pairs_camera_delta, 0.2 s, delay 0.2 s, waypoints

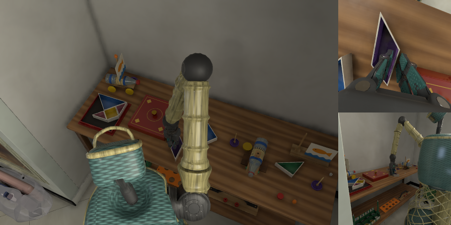R 25 177 1749, 7 57 81, -90 -31 30, 20. Camera 2309, -8 -57 -82

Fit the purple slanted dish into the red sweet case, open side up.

position x=+0 y=+0 z=+0 rotation rx=+0.1 ry=+0.6 rz=+0.0 grip=-20
